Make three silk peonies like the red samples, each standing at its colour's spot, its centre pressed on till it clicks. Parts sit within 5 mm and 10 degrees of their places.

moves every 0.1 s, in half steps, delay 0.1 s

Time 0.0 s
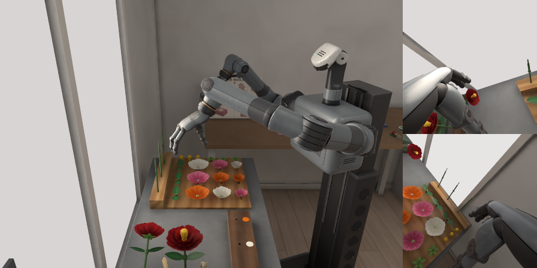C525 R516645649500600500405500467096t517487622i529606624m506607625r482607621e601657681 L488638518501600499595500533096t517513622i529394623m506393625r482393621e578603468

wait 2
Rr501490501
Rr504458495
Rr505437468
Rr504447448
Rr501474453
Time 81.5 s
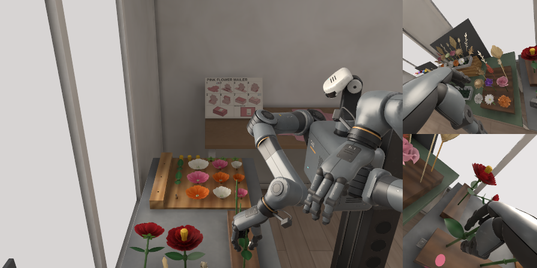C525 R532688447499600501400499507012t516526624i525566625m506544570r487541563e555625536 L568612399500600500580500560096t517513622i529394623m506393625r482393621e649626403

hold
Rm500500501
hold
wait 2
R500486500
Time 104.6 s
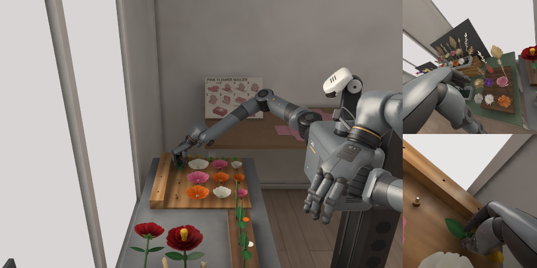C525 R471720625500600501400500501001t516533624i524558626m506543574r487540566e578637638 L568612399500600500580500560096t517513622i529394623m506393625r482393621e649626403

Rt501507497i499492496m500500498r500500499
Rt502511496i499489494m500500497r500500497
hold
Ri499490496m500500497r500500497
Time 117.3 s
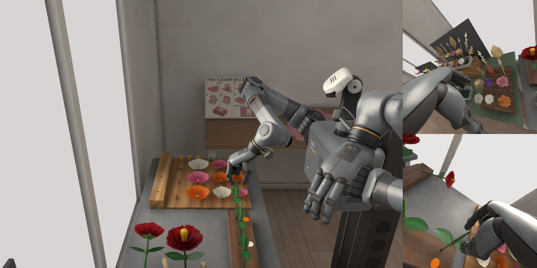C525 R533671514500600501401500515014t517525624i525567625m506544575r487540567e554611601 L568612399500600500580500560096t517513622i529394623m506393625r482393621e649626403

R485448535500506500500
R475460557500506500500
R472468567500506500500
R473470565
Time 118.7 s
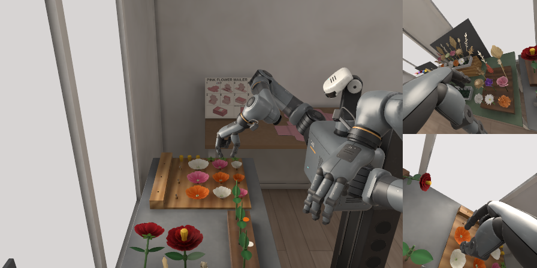C525 R524655535500600501402500521014t517525624i525567625m506544575r487540567e568608619 L568612399500600500580500560096t517513622i529394623m506393625r482393621e649626403

Rt500472501i503530500
Rt500468498i503531497
Rt501475496i502521496
hold
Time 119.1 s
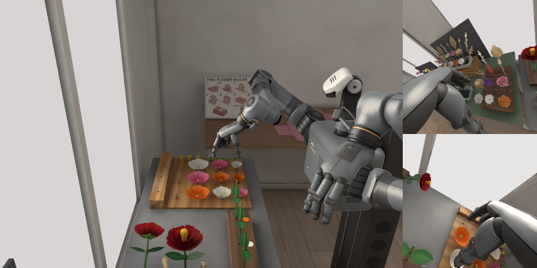C525 R524655535500600501402499522059t517496624i528599625m506544575r487540567e568608619 L568612399500600500580500560096t517513622i529394623m506393625r482393621e649626403

hold
hold
hold
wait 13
R493504510t500507502i500496501
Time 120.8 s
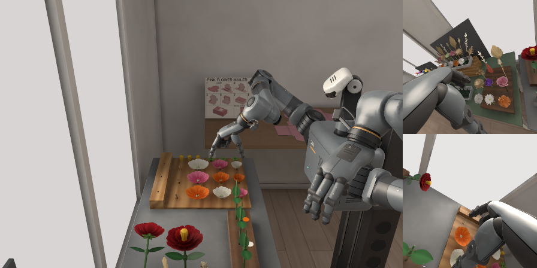C525 R524655535500600501402500521070t517487622i529605624m506544575r487540567e568608619 L568612399500600500580500560096t517513622i529394623m506393625r482393621e649626403

R483510521t500514502i499488502
R466520539500502500500t500517499i499484499e516512523
R451528556500504500500t500513495i499487496e521518530
R440534569498508499500t500511490i499489491e522524533
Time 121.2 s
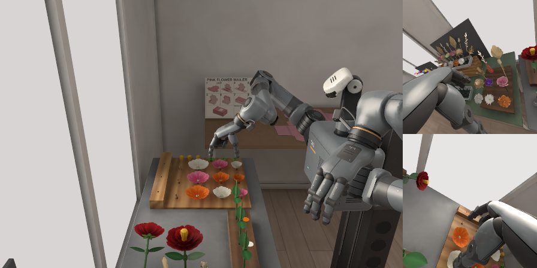C525 R520657539500600501402500522053t517499624i528594625m506544575r487540567e569610622 L568612399500600500580500560096t517513622i529394623m506393625r482393621e649626403

R437536576500512500500t500512486i499489486
R434538577500514500500t500508494i500495497
R435538575500514500500t500504500i500497500m500500498r500500498
R439538577500514500500t500501497i500499496m500500501r500500501
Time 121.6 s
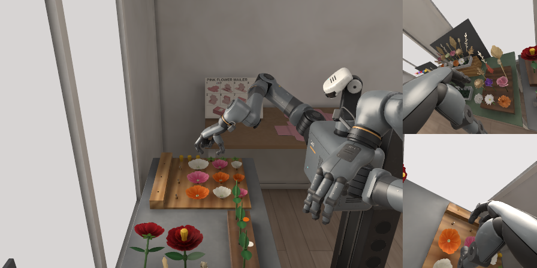C525 R506665555501600501404501529030t517514611i527579613m506544575r487540567e573615628 L568612399500600500580500560096t517513622i529394623m506393625r482393621e649626403

R443538581501514503500t500501495m500500501r500500501
R460542587501516503500t500501495i500499494m500500501r500500501
R479544594500518500500t500499500i500501500e533510525
R503544595500516500500t500503500i500496499m500500498r500500498
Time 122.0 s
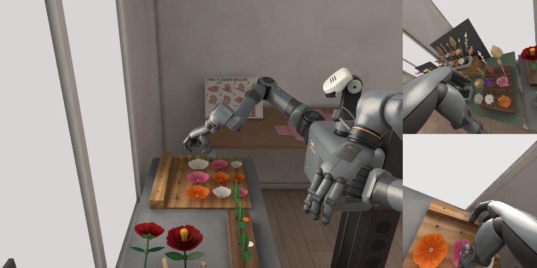C525 R494675574501600501409501541028t518516608i527578609m506544575r487540567e578621634 L568612399500600500580500560096t517513622i529394623m506393625r482393621e649626403

R525542592501516503500t500501499i500498499m500501500r500500499
R542542589502516501500t500504498i500496498m500500499r500500499
R547540587500514500500t500499499i500501500m500500501r500500501
R551542587500514500500
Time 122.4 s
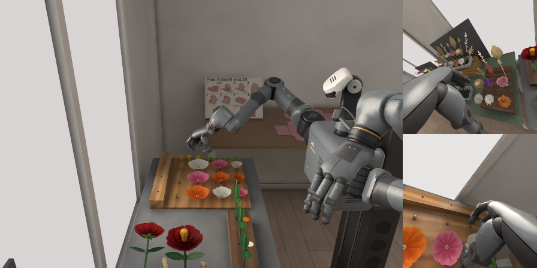C525 R498683592500600501414500550025t518518607i527575608m506544574r487540566e588623640 L568612399500600500580500560096t517513622i529394623m506393625r482393621e649626403

R550540586500514500500
R550540586500516500500
R550540586500516500500
R550540586500514500500
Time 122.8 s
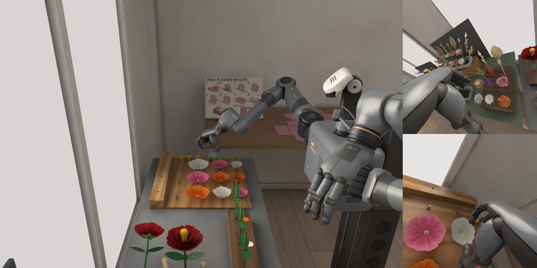C525 R510693613500600500421500561027t517516607i527576609m506544575r487540567e608623645 L568612399500600500580500560096t517513622i529394623m506393625r482393621e649626403

R550540586500514500500
R550540586501514498500
R549540583501514498500
R545538577500510500500
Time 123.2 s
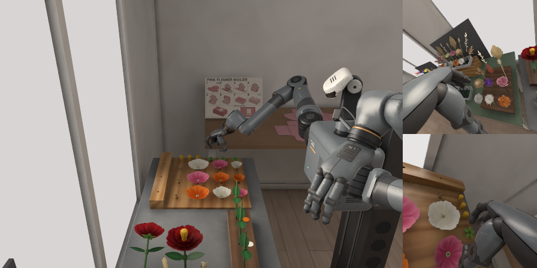C525 R520700629501600500427500568027t518516607i527576609m506544575r487540567e618622645 L568612399500600500580500560096t517513622i529394623m506393625r482393621e649626403

R539536567500506500500e538500496
R531532555502504501500
R523528540
R516522527500502500500
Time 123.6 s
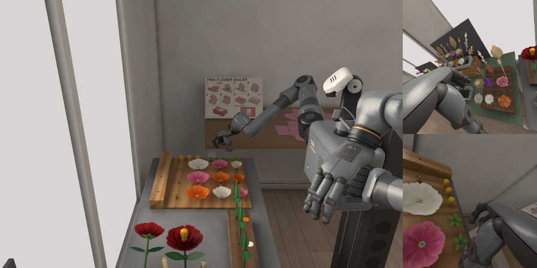C525 R528708644500600500430500572027t518516607i527576609m506544575r487540567e626622644 L568612399500600500580500560096t517513622i529394623m506393625r482393621e649626403

R506512514
R503506508
hold
hold
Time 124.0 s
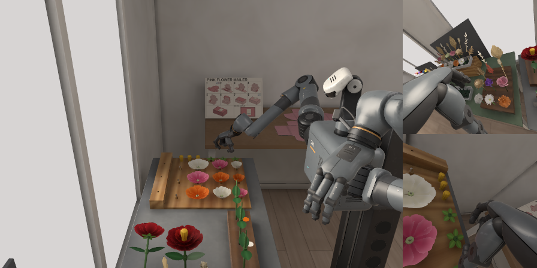C525 R530712648500600500431500572027t518516607i527576609m506544575r487540567e627621643 L568612399500600500580500560096t517513622i529394623m506393625r482393621e649626403

R501500498
R501502498
R500512500
R500522500
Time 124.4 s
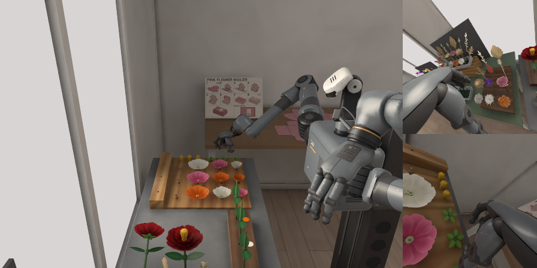C525 R530713648500600500431500572027t518516607i527576609m506544575r487540567e627621643 L568612399500600500580500560096t517513622i529394623m506393625r482393621e649626403

R501532498
R499536497
R500538500
R500534500t500503500i500497500
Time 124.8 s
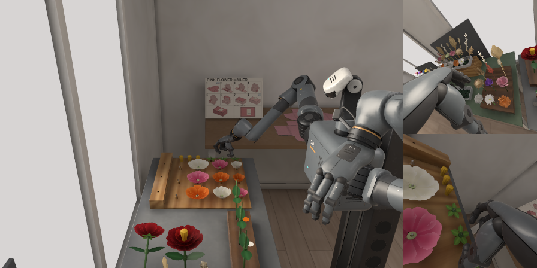C525 R530719648501600500431500572027t518516607i527576609m506544575r487540567e624622644 L568612399500600500580500560096t517513622i529394623m506393625r482393621e649626403

R501528498t500505500i500495500
R502518501
R500508500t500504500i500495500
Ri500495500
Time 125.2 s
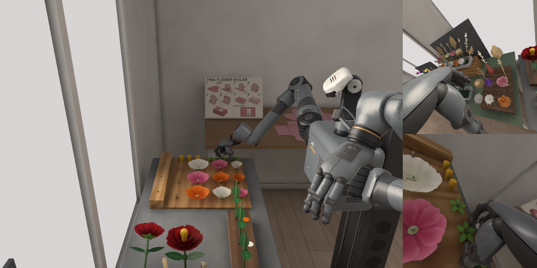C525 R530724648500600500431500572021t518521607i526572609m506544575r487540567e620623645 L568612399500600500580500560096t517513622i529394623m506393625r482393621e649626403

Ri500495500
Rt500502500i500495500
Rt500503500i500501500
Rt499503500
Rt499504500
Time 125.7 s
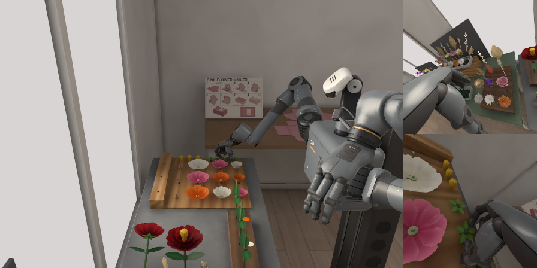C525 R530724648500600500431500572015t518524607i526568609m506544575r487540567e620623645 L568612399500600500580500560096t517513622i529394623m506393625r482393621e649626403

hold
Rt500503500
Rt501503500
hold
